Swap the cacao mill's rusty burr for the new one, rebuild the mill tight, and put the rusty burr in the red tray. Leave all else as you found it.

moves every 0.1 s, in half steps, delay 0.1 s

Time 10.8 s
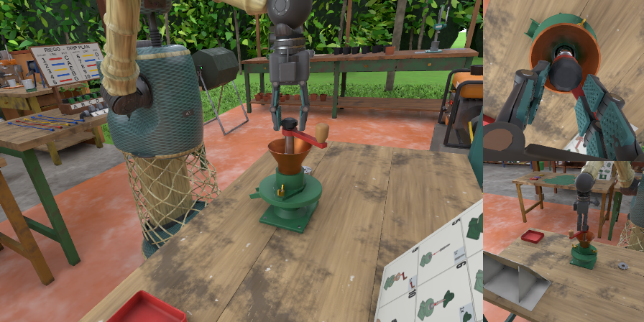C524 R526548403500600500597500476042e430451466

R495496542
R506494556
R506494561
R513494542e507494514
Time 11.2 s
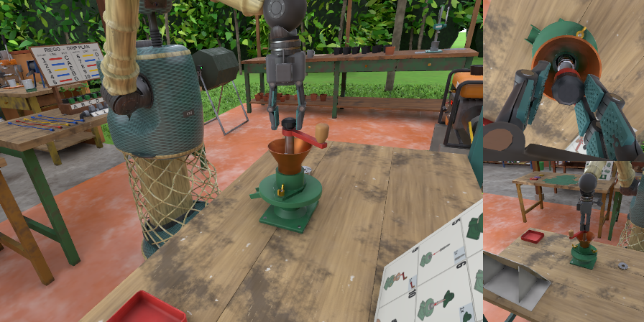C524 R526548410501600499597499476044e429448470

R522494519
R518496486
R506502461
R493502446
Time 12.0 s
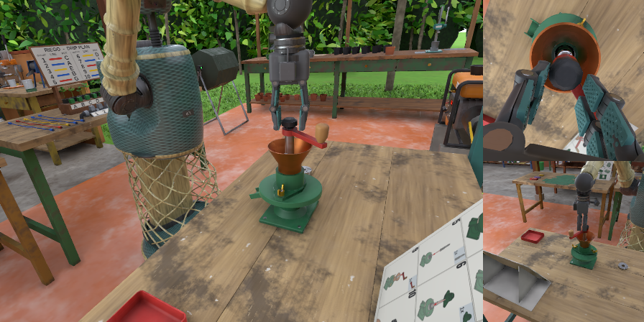C524 R526547403500600500597500476042e430451466

R495494542
R506494556e498482523
R507494563
R514496544
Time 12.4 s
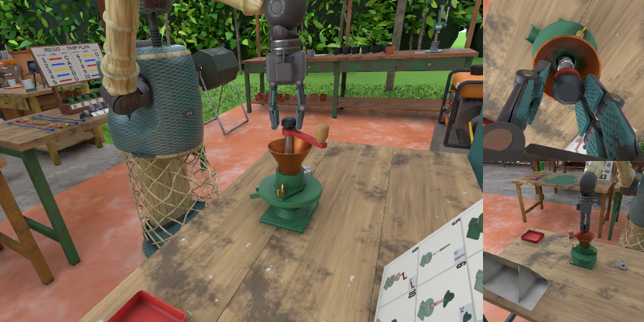C524 R526548411501600499597499476044e429447471

R520494518
R518496486
R505502458
R497502461
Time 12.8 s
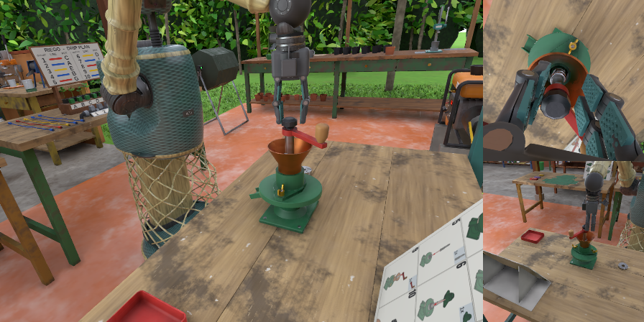C524 R529547414500600499597500476043e431448471

R501502479
hold
hold
hold
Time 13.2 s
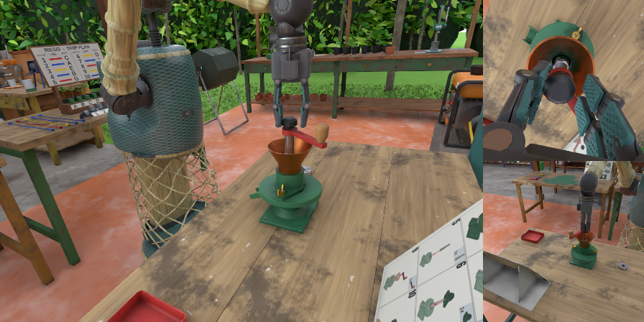C524 R528547409500600500597500476043e431450469

R500500478
R492500461
R482500469
R478500494
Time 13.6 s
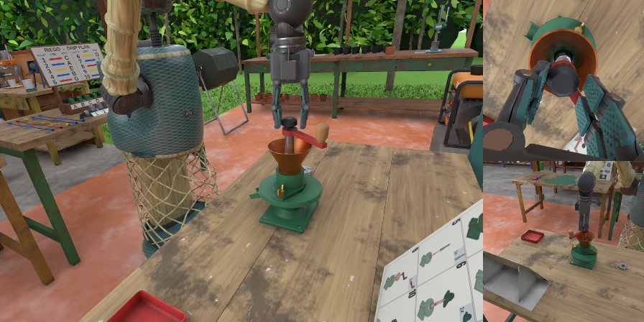C524 R526547405499600500597501476044e431451467

R487498527
R502496547e491482518
R505494558
R508494553
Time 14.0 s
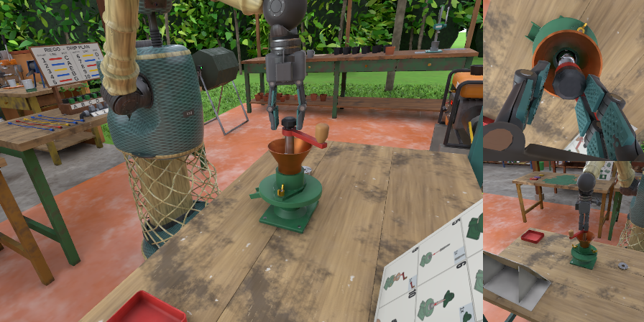C524 R525548408501600499597499476043e428448468

R518494533
R523494509
R514498476
R498504453
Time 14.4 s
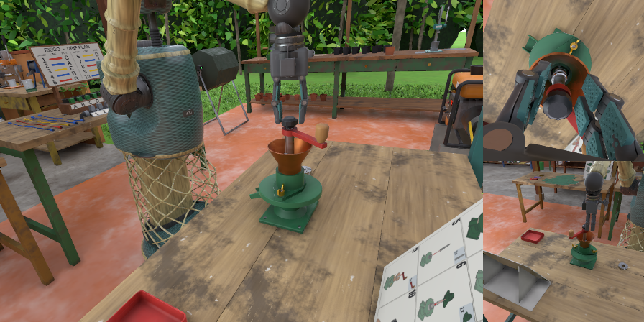C524 R529547415501600499597499476042e431447472

R491502445
R490502451
R483502472
R478502496
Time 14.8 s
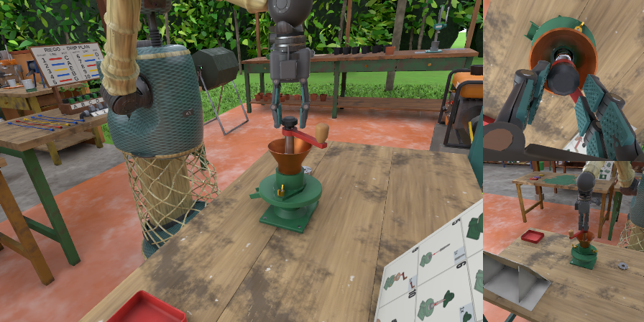C524 R526547405499600500597501476044e431451467

R485500526
R500496547e492482521
R506496556e498484523
R508496553
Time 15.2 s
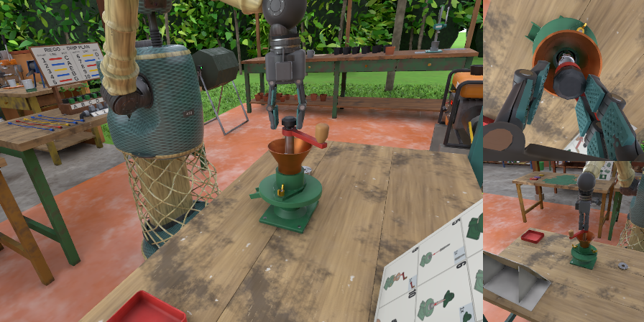C524 R525547408501600499597499476044e428448469

R516496532
R522496506
R514498476
R499502460
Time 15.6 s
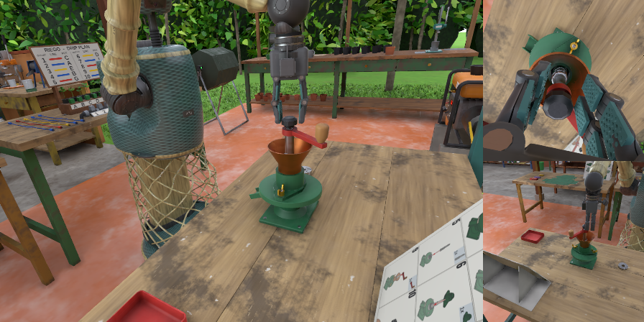C524 R529546414501600499597499476042e430447472

R498502468
hold
hold
R497502501499508497500
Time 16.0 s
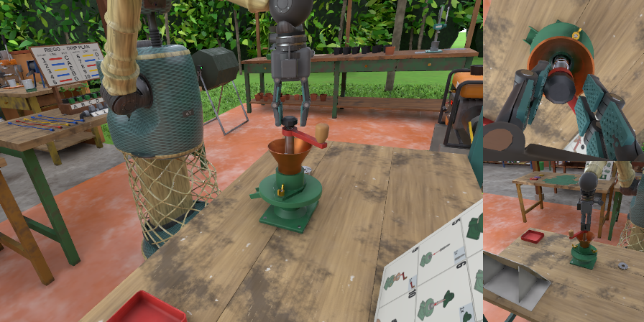C524 R528546409500600500597500476044e431450469

R490502502501514498460
R492500503500510500460
R496498503498504499462
hold
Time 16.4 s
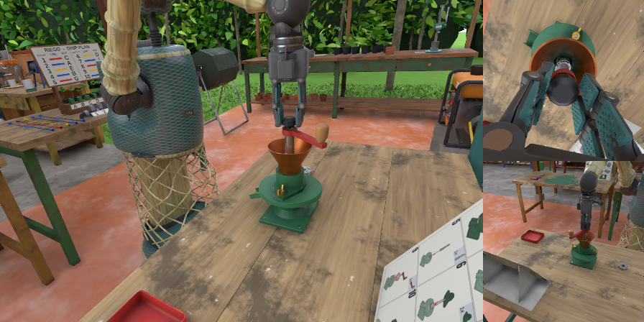C524 R527547409500600500595500469034e430448470

R499498502500492500500
R499498502500450500500e479508470
R499498502500408500500
R499498502500390500500
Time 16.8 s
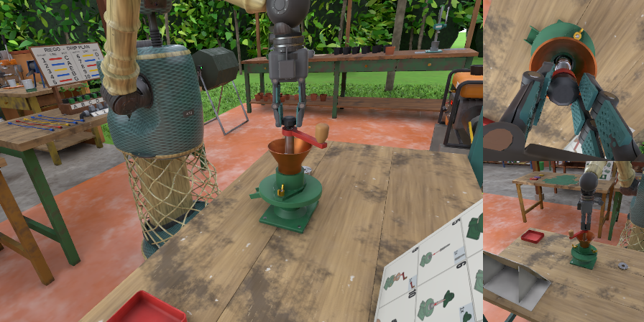C524 R527547409500600499599500485033e429449468

R499498502500388500500e460526439
R499496502500386500500
R499496502499386502500
R502500501499388502500e470534446
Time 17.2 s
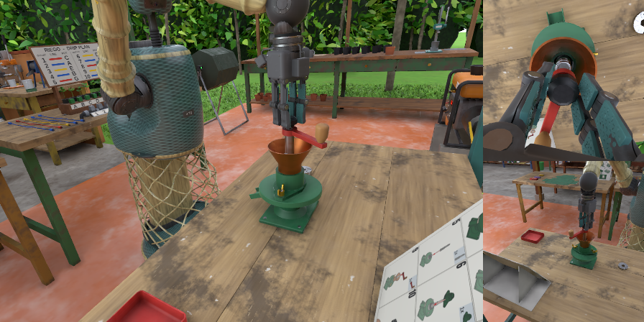C524 R526547409501600500576500565033e420454455

R502500501500388500500
R500500500500388500500
R499498502500386500500e477536456
R501498503500388500500
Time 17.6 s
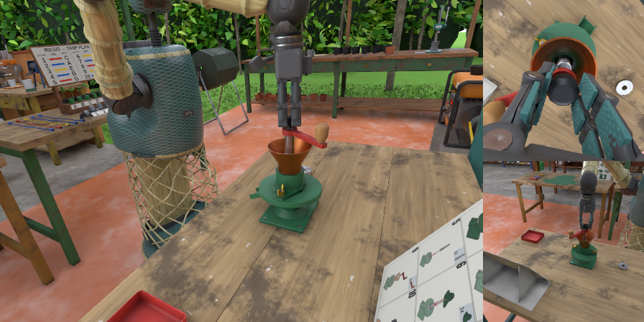C524 R526547409500600500500500600033e414461444

R500500500500392500500
R500500500500394500500e484538464
R502498501500392500500
R500500500500392500500
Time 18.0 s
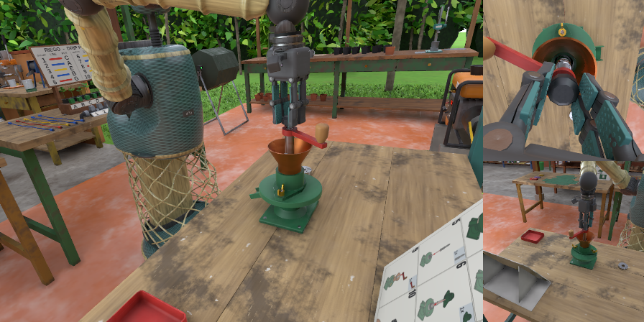C524 R526547409500600500426500567033e410469436

R499500502497394501500e489534472
R501500503497392501500
R500498500500392500500
R500498500500396500500e493530477
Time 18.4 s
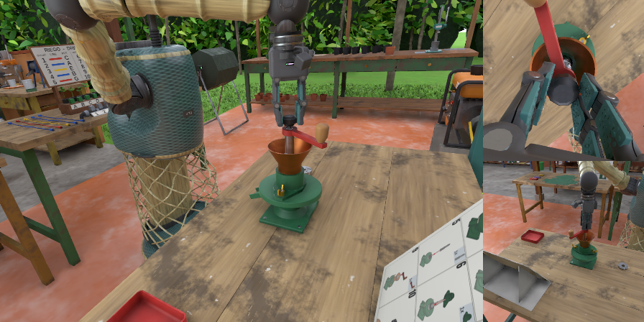C524 R526547409500600499401500490033e408476430

R499498502500396500500
R499500502499416502500
R501500503499460502500
R501500503500490500500
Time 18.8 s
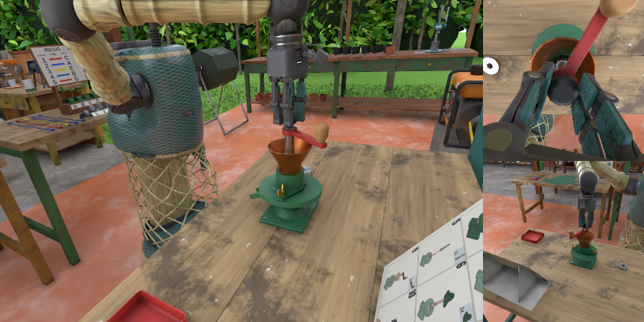C524 R526546409500600500434500425033e407482426

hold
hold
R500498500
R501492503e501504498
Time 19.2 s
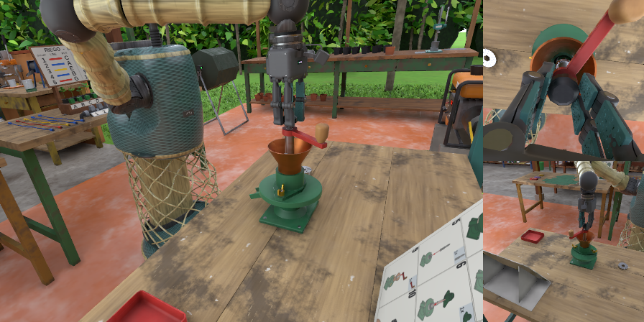C524 R526546409500600500437500422033e407482426

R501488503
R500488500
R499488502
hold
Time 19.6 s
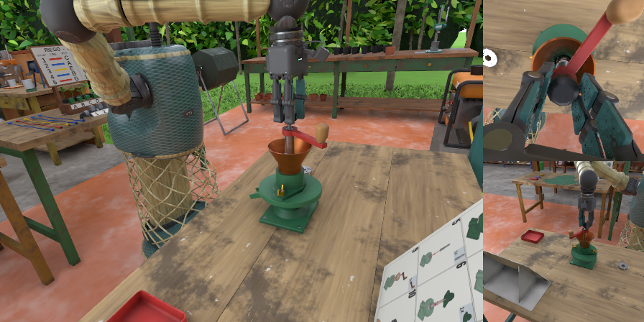C524 R527545409500600500437500422034e407482426

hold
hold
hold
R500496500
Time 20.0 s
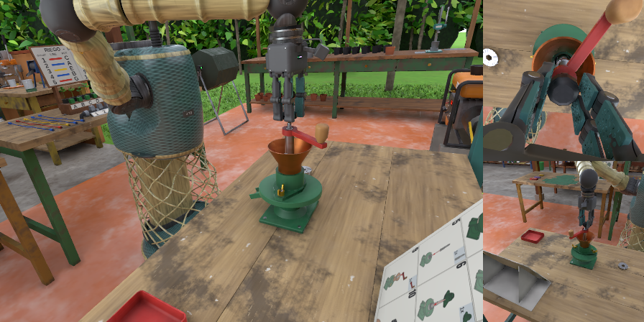C524 R526544409500600500437500422034e407482426

R500482500500502500500
R494468499500506500500
R479470497500520500500
R460486492500536500500
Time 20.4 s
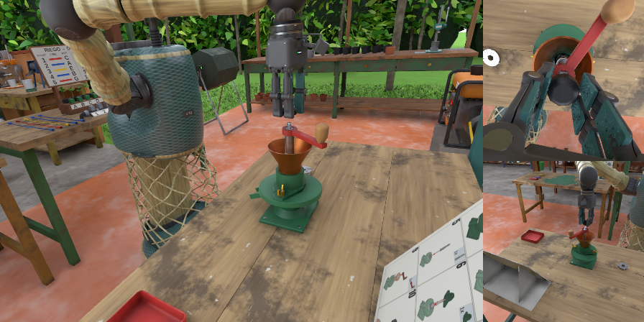C524 R526541409500600500435500424033e407481427

R437516483500554500500e441492489
R422542478500568500500e426500482
R414566476502576501500
R413580478502578501500
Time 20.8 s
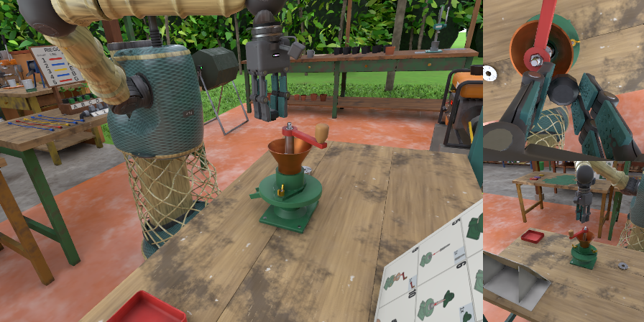C524 R513543406500600499411500454033e394478425

R420590482500574500500
R426594482500568500500e439520484
R429600482502564501500e446526483
R432602481502562501500e451524486
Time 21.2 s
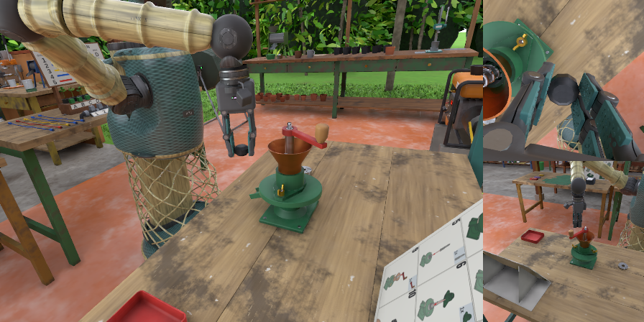C524 R495563401500600499400500509033e379481421

R433600481500562500500e458524486
R434600484500560500500e460524487
R436598485500558500500e465522490
R439594484500554500500e469524490
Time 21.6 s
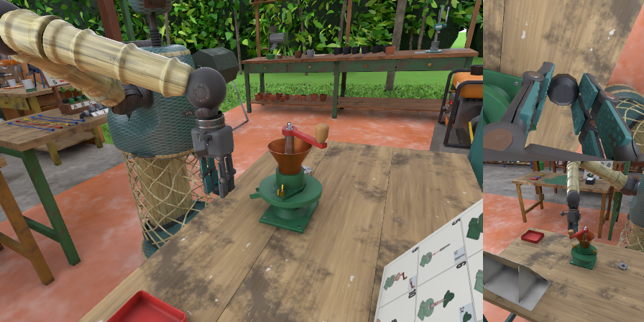C524 R480586397500600500416500554033e369486418

R452580488500542500500
R470562492500528500500
R486546498499516502500
R496534500
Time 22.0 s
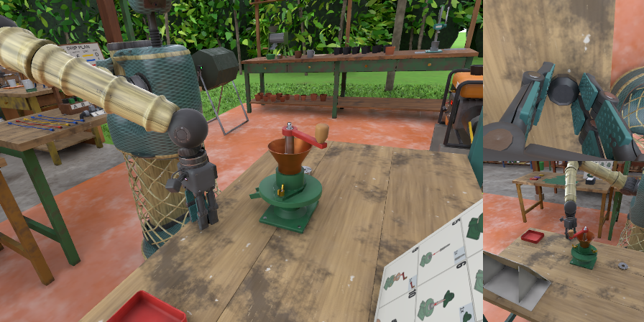C524 R469605394500600501438500578033e365491416

R497518501498502499500
hold
R500498500
hold
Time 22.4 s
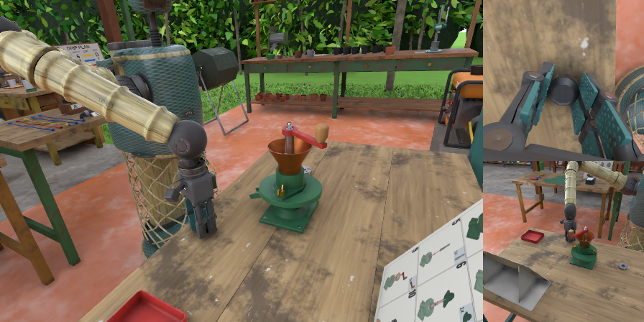C524 R468609394500600500440500580033e366492416

hold
hold
R499498502500500500516
hold
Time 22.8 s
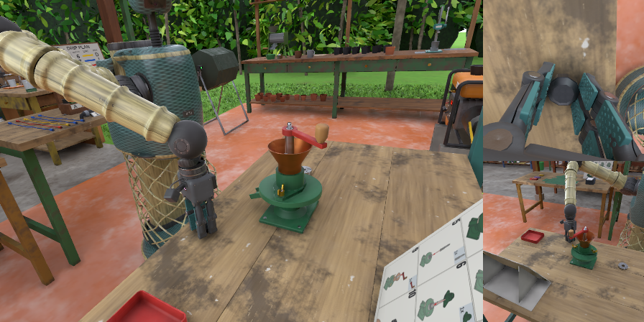C524 R468609394500600500440500580033e366492416

hold
R502500501
hold
hold
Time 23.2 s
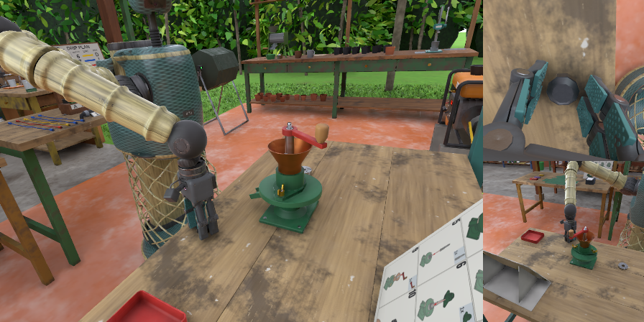C524 R468609394500600500440500580050e366492416

hold
R502480501e493498501
R505458503500504500506e490490506
R519436507500518500500e503474512
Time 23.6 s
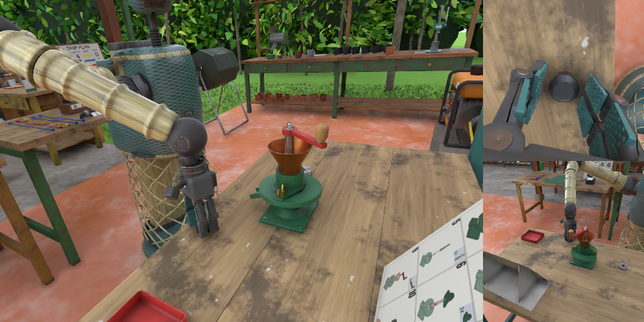C524 R469607394500600500441500581050e365492416

R536420513500530500500
R552406516500542500500
R562400519502550501500e547442531
R567398519502554501500e551444533
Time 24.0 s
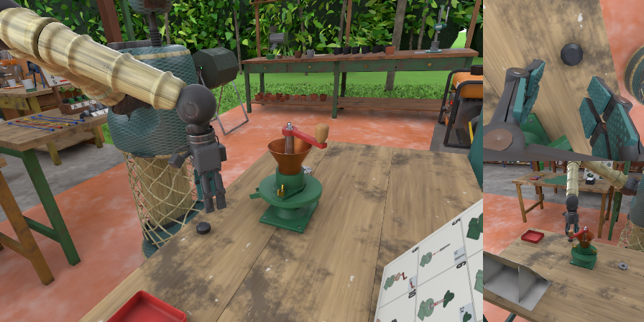C524 R478588396500600500464500593055e369483420

R567398519500554500500e553444537
R565398518500554500500e553444541
R564400519500554500500e557446543
R568400519500556500500e560448546
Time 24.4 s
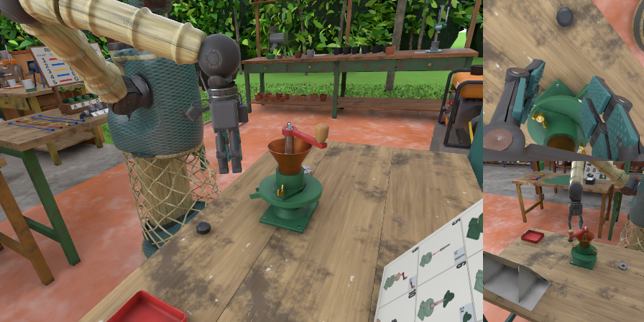C524 R492566400500600500505500600056e380470428

R572402521500558500500e565452549
R580414523500566500500e577456552
R588428524500572500500e589462556
R588456524500572500500e592474553
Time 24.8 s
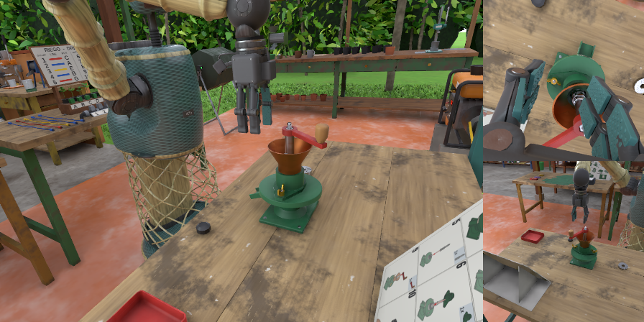C524 R509545405500600500552500586055e395459439

R580482523500568500500e587486546
R563496517501554498500
R543500512501536498500
R520500505498518499500
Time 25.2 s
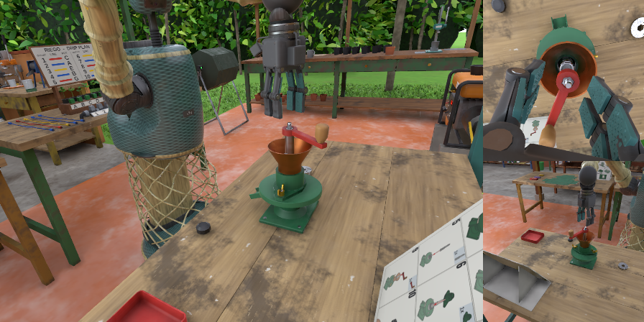C524 R525541409500600501584500554056e414456450

hold
hold
hold
hold
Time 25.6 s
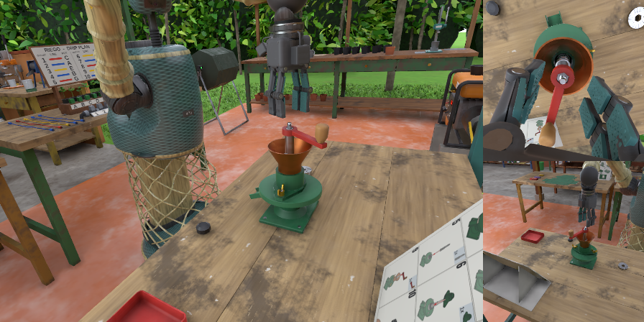C524 R526541409500600500587500550055e417455451

hold
R501514498500498500500
R500528496500494500500
R500538496
R501540498500496500500
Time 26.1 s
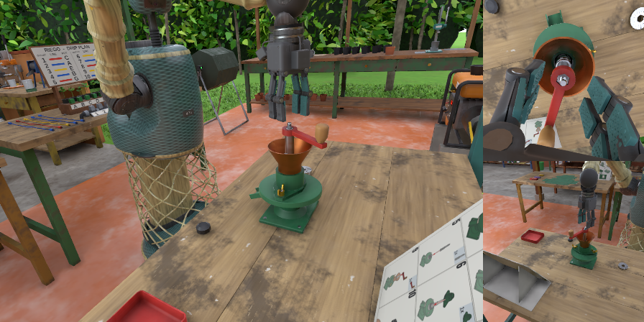C524 R527545409500600500585500552055e418457450

R501536503
R502528501e501512489
R500514500
hold
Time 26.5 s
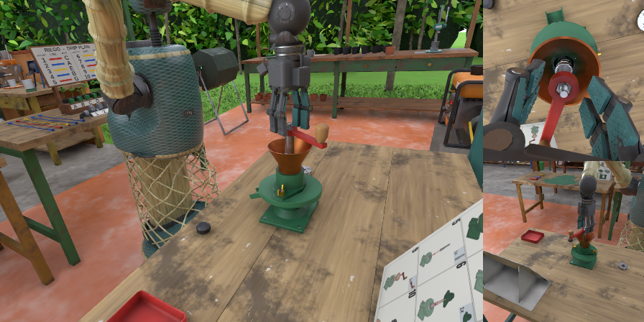C524 R527552409500600500585500553056e418459448

hold
R501498503500500500460
R500500500500500500460
R500500500500500500460
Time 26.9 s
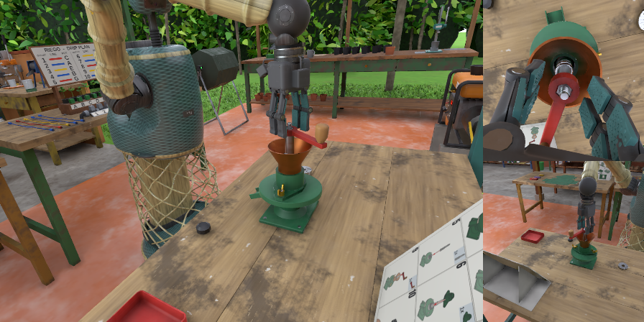C524 R527552409500600500585500553052e418459448

R500500500500500500466
hold
hold
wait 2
R500480500
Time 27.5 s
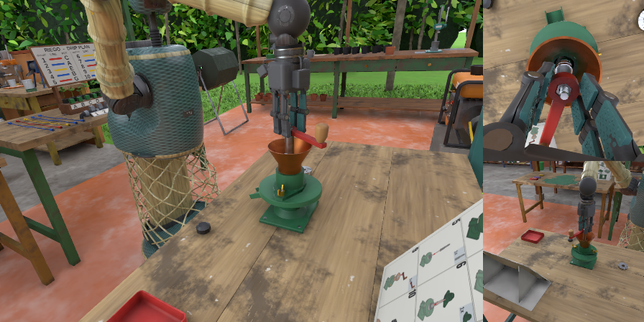C524 R527552409500600500585500553034e418460448

R500458500
R497436501
R492432498
R481454489
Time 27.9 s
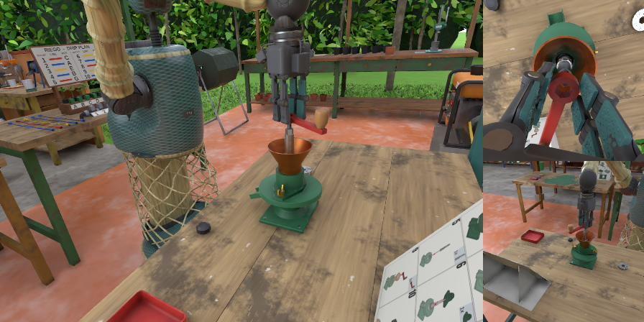C524 R526542408500600500585500553034e417457450

R466486475e468496487
R447522462e455504474
R433550455e448510469
R429570455498500499500e448516466
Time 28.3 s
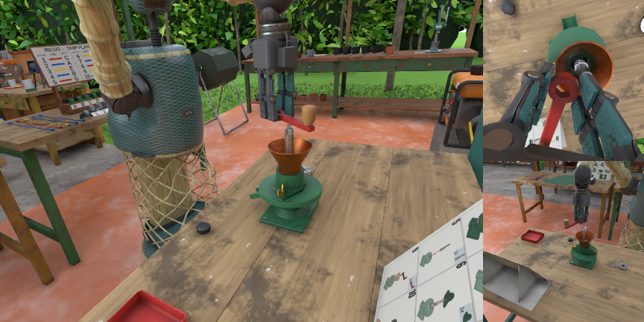C524 R517542402500600500585500553034e410456448

R429584453
R431592454
R433596455
R436598458498500499500e464532463
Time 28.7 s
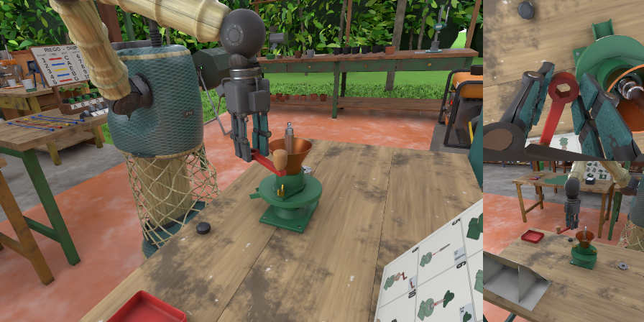C524 R501562391500600500585500553034e400460440

R438598459e465536461
R438598459e469538463
R438598459e474538466
R439596460498500499500e476540466
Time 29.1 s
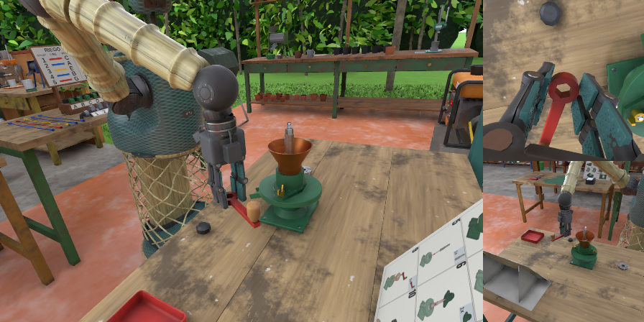C524 R485587381501600499585500553034e391471430

R445588462e479540470
R457576470e487534476
R471560482e495526482
R484546492e502520487
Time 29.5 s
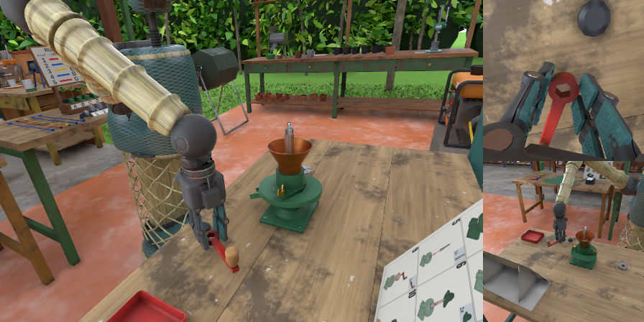C524 R476603374501600499585500553034e388477425

R495534497e506516492
R498518499e504508495
R500504500498500499500
hold
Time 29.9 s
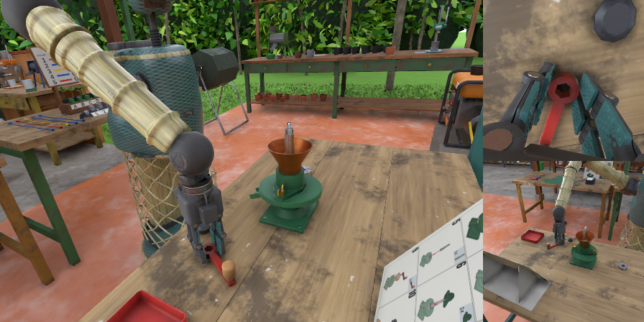C524 R474610373501600498585500553034e389481422

hold
R502498501500500500516
hold
hold
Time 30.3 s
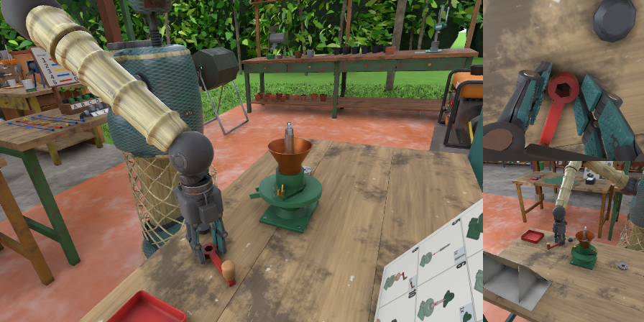C524 R475610374501600498585500553048e389481422

hold
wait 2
R499478502
R501456503
R510432511502502496500e478476514
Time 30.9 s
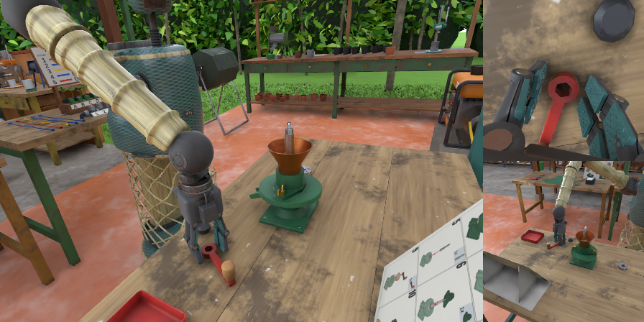C524 R474608374501600498585500553050e388480423

R523420522506506492486e472474513
R542414538510510485500e470476512
R561412554512514479500e470478512
R567412563516514476500e471484510
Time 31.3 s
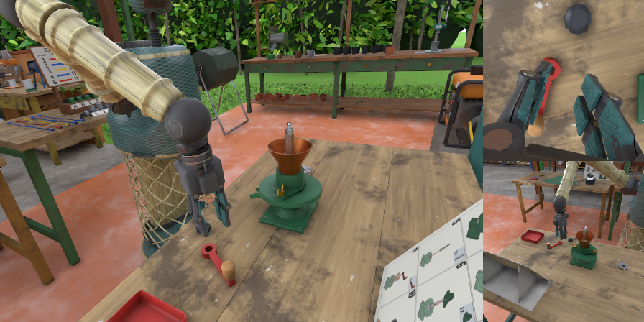C524 R480591378508600502587492549036e383474426

R569410564517514475500e469484509
R568410561515516474500e472486509
R568412561514516471500
R565420558513514473500
